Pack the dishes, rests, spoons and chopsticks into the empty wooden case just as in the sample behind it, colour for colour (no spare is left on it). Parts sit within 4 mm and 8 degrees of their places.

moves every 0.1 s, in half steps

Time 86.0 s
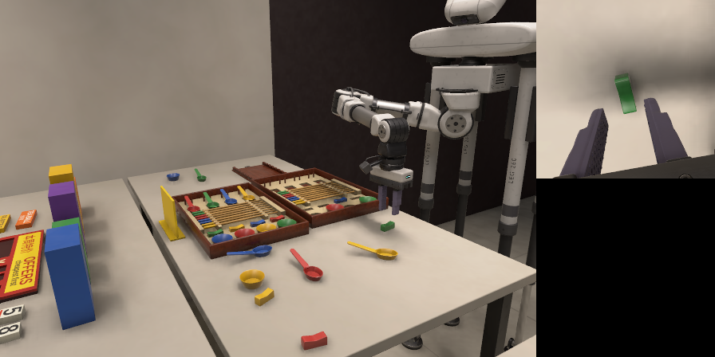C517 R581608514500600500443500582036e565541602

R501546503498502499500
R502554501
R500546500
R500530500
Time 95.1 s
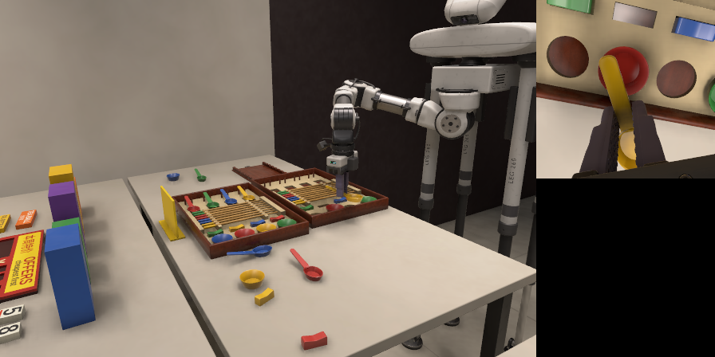C517 R551602540499600500562501578014e577535627

R483500629501518498500e569508597
R482500631501518498500e573510587
R483500629500518500500
R483500629500518500500
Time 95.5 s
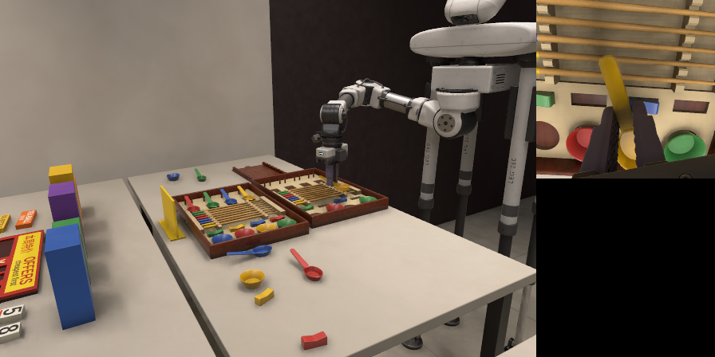C517 R547603568500600499572501569014e593537646

R483500629502516501500
R483500629503516499500
R483500629501518498500
R483500629500518500500
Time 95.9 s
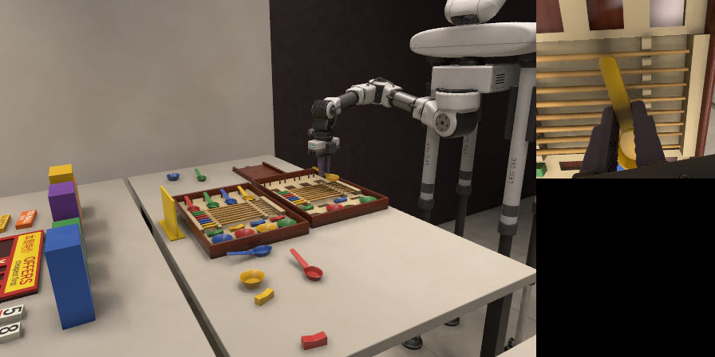C517 R544602591500600500579500561014e609537658

R483502629502518501500
R482506624502516501500
R484514608500516500500
R489522586500512500500e528522516
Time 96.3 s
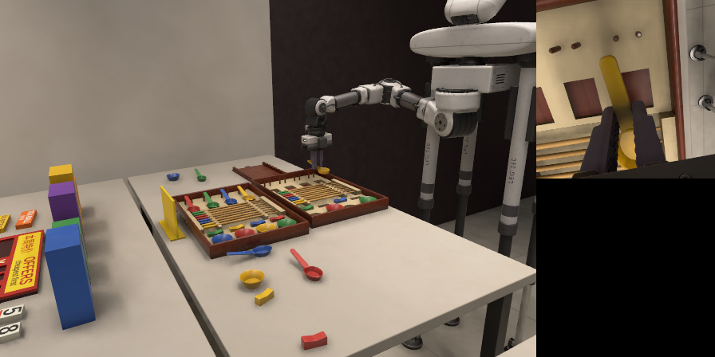C517 R541603618500600500586500551014e620539663

R492526551502508501500
R495528522
R499518504500502500500
R500506500
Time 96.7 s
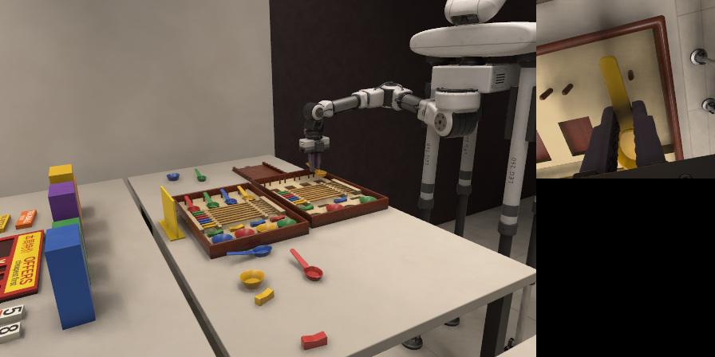C517 R539609627500600500589500546014e621542665

hold
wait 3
R501500498
hold
hold
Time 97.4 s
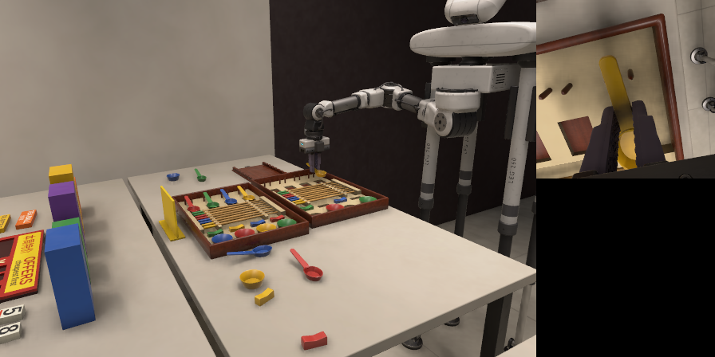C517 R539609627500600500589500546014e621542665

hold
R499512502
R499526504
R499534502
R500532500
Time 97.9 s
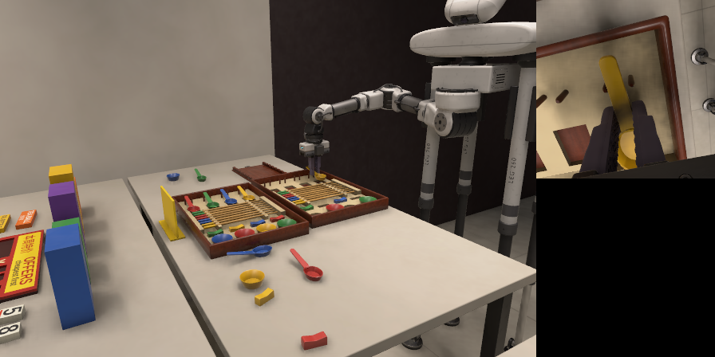C517 R539613628500600500589500546014e621544665

R500524500
R500516500500502500510
R500508500500502500508
hold
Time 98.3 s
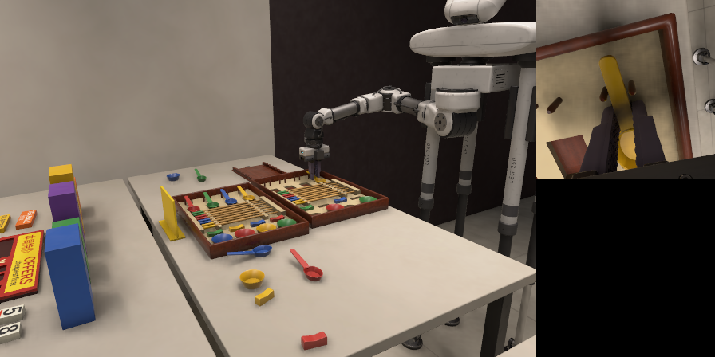C517 R539617628500600500589500545014e621546665

hold
hold
hold
hold
hold
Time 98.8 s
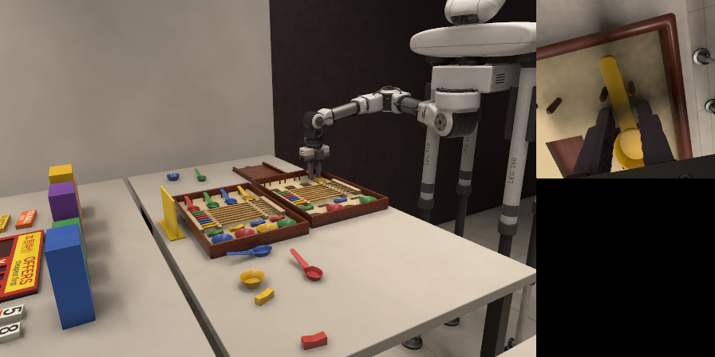C517 R539617628500600500589500545022e621546665

R500486500
R500470500
R500452500
R500444500
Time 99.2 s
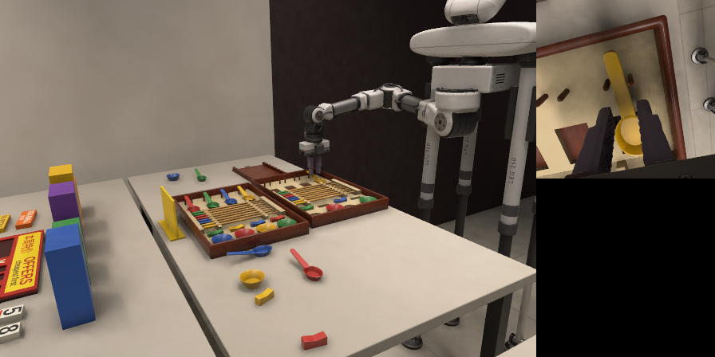C517 R539610628500600500589500545022e621543665

R500450500
R500466500
R500484500
hold
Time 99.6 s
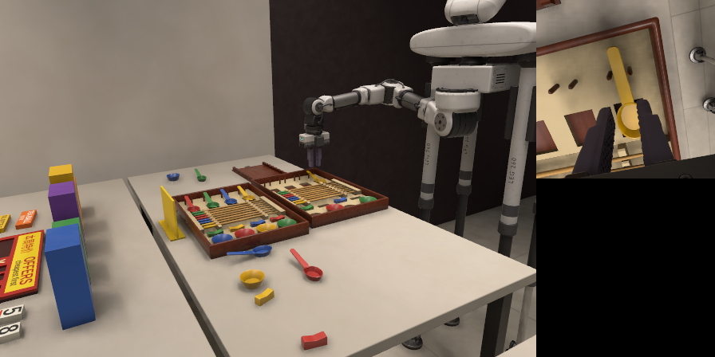C517 R539604628500600500589500545022e622539664

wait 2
R500500500
B502502499
B507507496
B516515491
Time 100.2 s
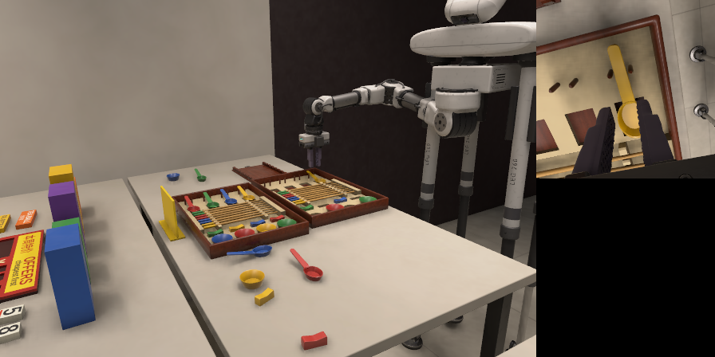C517 R539604627500600500589500545022e622539663

B525524486
B532531482
B537535479
B540538477
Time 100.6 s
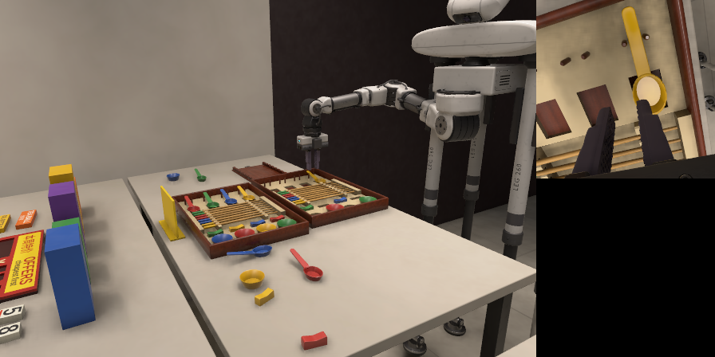C517 R537604618500600500591500541022e621539650

B540538477
B538537478
B535534480
B530529482
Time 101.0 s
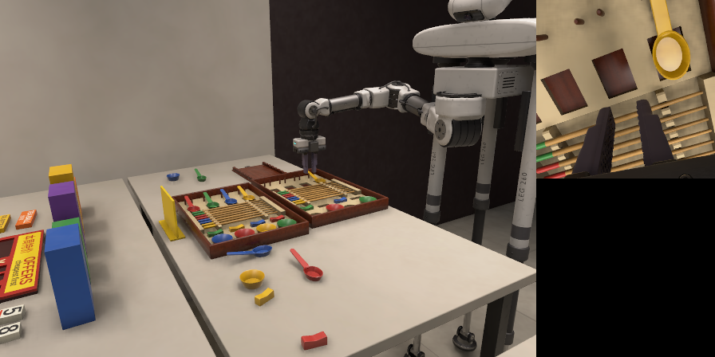C517 R533604605500600500594500534022e619539633

B523522486
B515514491
hold
hold
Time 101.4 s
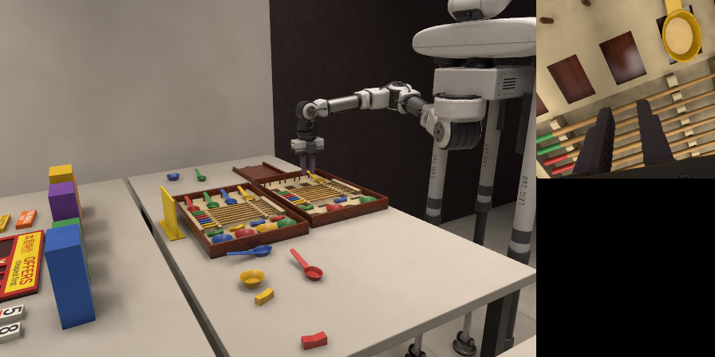C517 R531604602500600500595500532022e618539626

hold
hold
hold
hold
hold
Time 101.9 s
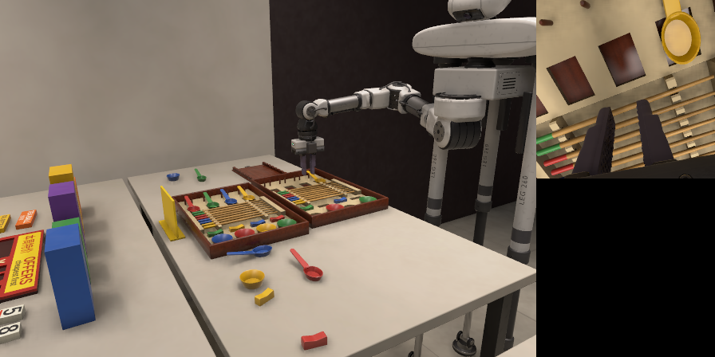C517 R531604602500600500595500532022e618539626

R491500468500496500500
R483500435500490500540
R472500403500484500540
R467500385500480500540
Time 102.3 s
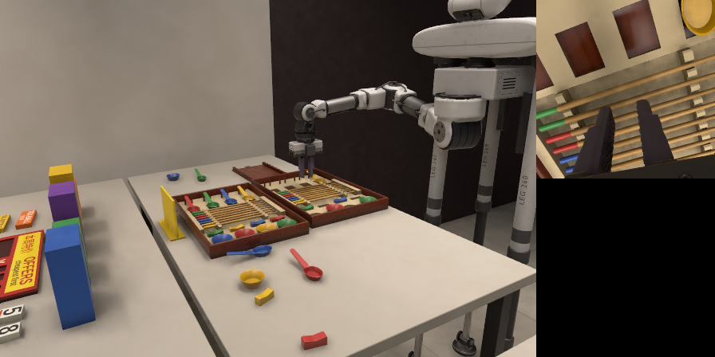C517 R528604590500600500593500538022e611539625

R465500374500478500540
R464500371500480500540
R464500369500480500540
R464500369500478500500
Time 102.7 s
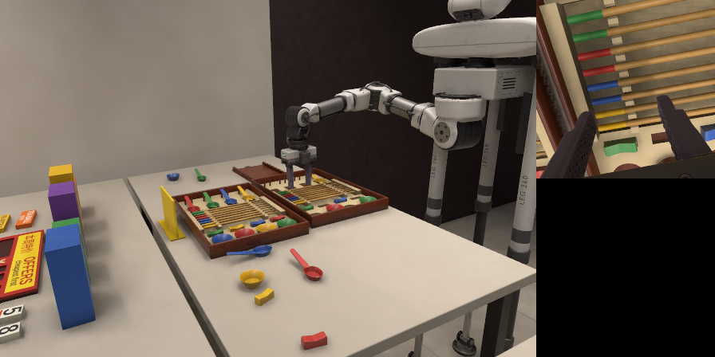C517 R520604563500600500586500551065e593538617

R464500371500478500500
R464500371499480502500
R464500371499480502500
R464500371500478500500e416510419
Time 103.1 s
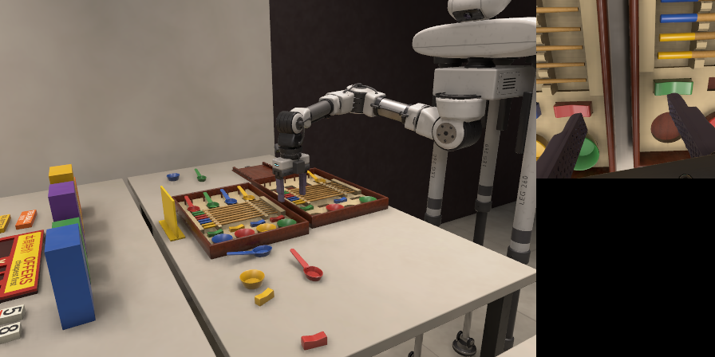C517 R513604536500600500577500564077e574538603

R464500371500478500500e419516411
R464500371497478501500e426514405
R464500371497480501500
R464500371500480500500
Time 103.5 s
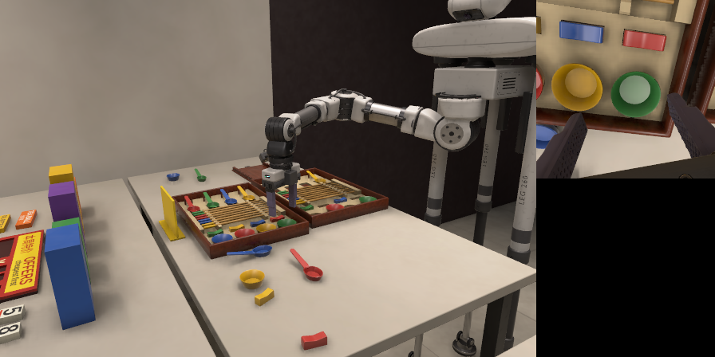C517 R505604509500600500566500575077e558540583

R464500371500478500500
R464500371499478502500
R464500371499480502500
R462500370499480502500
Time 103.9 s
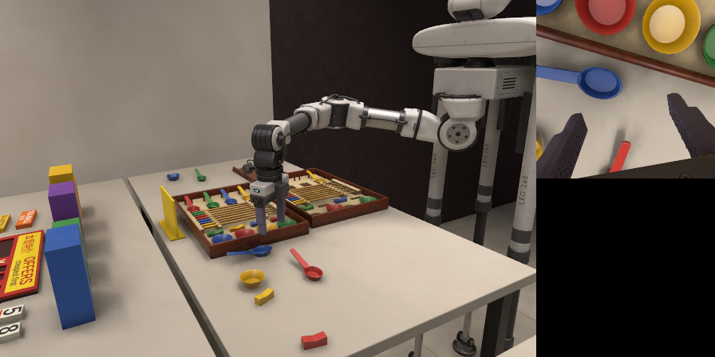C517 R498604482501600500554500584077e548543557

R462502370499480502500
R462502375499480502500
R466504387499482502500
R471506406499484502500
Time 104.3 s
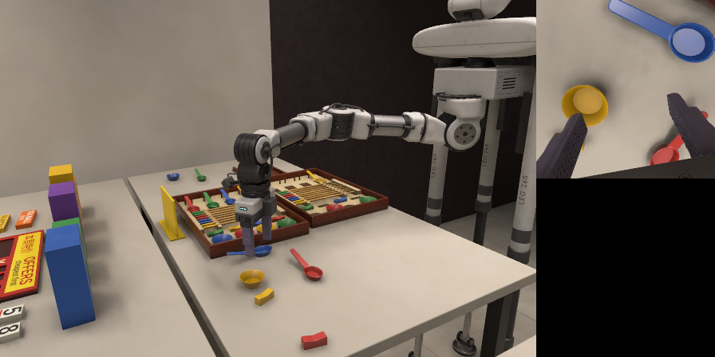C517 R491604456501600500541500591077e547546526

R479510435501488503500
R485512462501492503500
R492508484
hold
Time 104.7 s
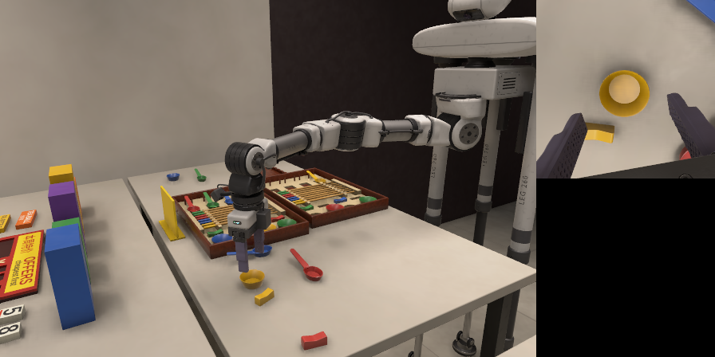C517 R488606446500600501535499594077e550549511

hold
hold
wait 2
R499500502
hold
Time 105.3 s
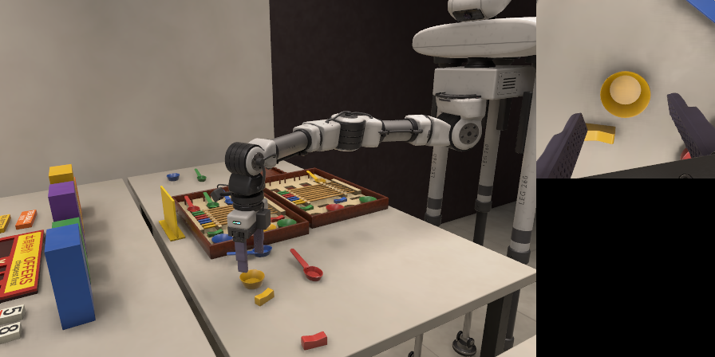C517 R488606446500600500535500594077e550549512

R499500502
hold
hold
R500524500498500499496
R500546500
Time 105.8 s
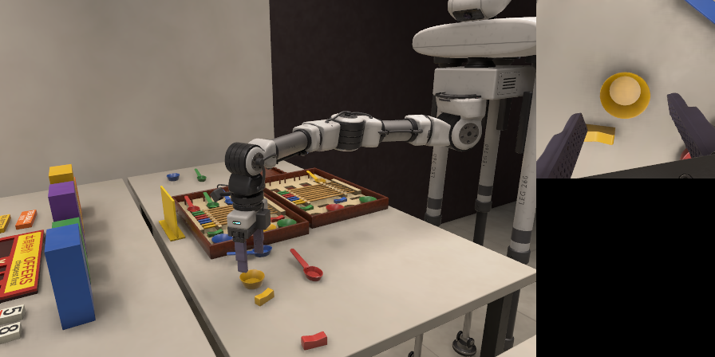C517 R488607446500600500535500594077e550550512

R500556500
R498546499
R500532500
R500516500
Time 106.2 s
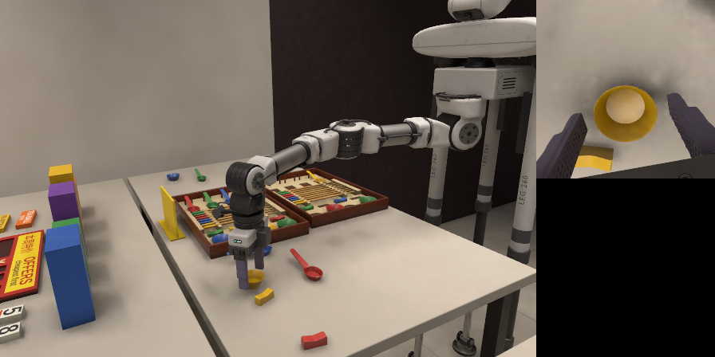C517 R487617446500600500535500594077e549554512

R500506500
R500500500
R500498500500500500475
hold
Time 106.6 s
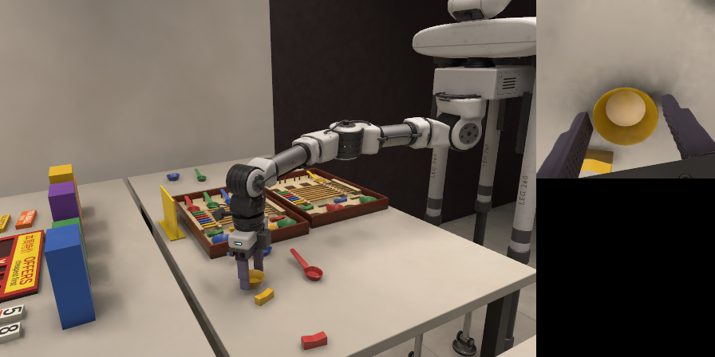C517 R487618446500600500535500594058e549555512

R500500500
hold
hold
R500500500500500500492
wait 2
R500480500
R503458503
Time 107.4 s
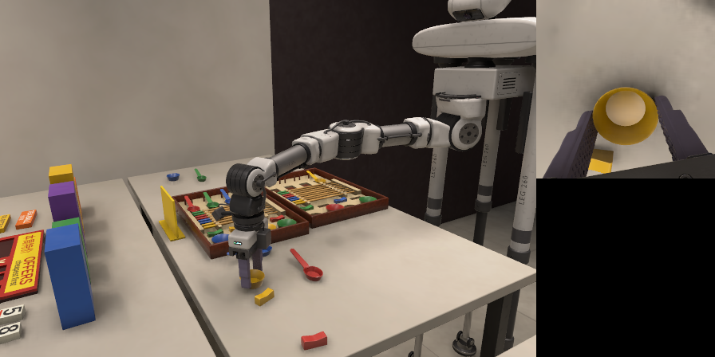C517 R487617446500600500535500594055e549554512

R514432519
R527420539
R546438568
R565468591
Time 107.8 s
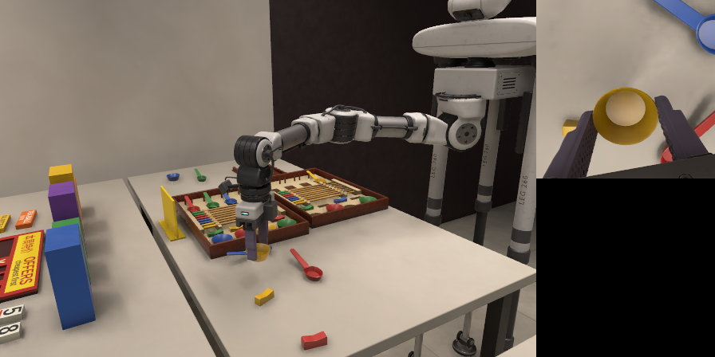C517 R493603454499600500535501594055e547545527

R576490606
R579496609
R579500609e521490636
R579500609
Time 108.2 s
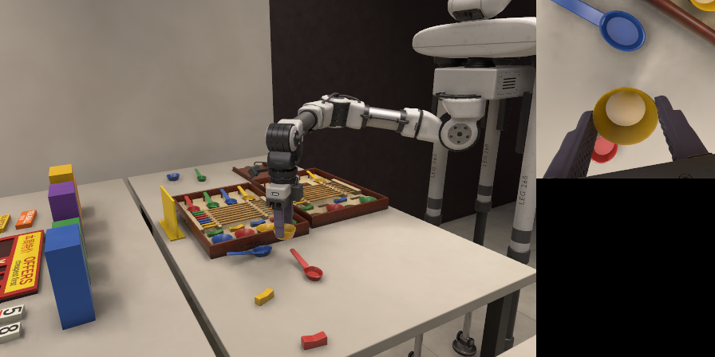C517 R508601476499600500535501594055e548541557

R579500609
R579500609
R579500609
R579500609
